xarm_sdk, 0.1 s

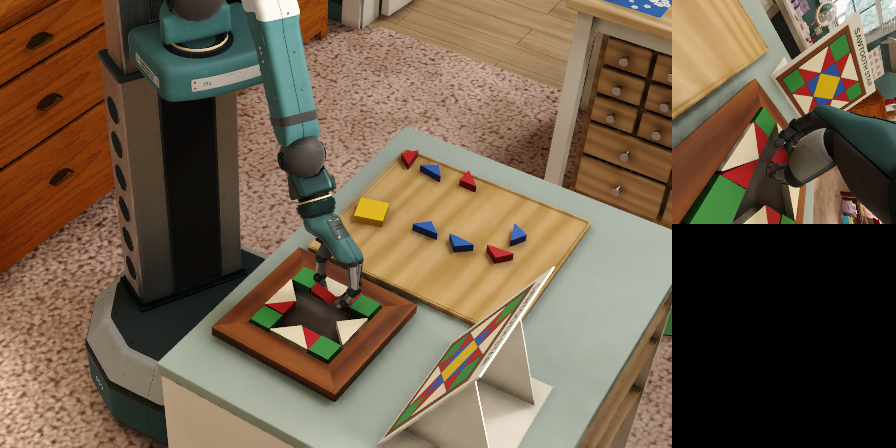R 654 -41 60, 11 -29 -95, 95 31 2, 27, tips 16 26 124, 24 66 125, 7 71 126. Base. Camera 1789 -756 1352, -64 41 -65, 51 86 4
arm.set_servo_cartesian([654.4, -40.7, 59.7, 178.9, 18.1, 107.9])
arm.set_gripper_position(240)
arm.move_thumb(15.5, 26.2, 124.2)
arm.move_index(23.9, 66.2, 125.4)
arm.move_middle(6.8, 70.6, 126.1)
base.move(0.0, 0.0, 0.0)

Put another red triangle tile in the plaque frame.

arm.set_servo_cartesian([656.5, -45.4, 57.1, 178.7, 18.5, 107.8])
arm.set_gripper_position(112)
arm.move_thumb(15.5, 30.2, 124.2)
arm.move_index(23.8, 66.3, 125.3)
arm.move_middle(6.6, 64.6, 124.2)
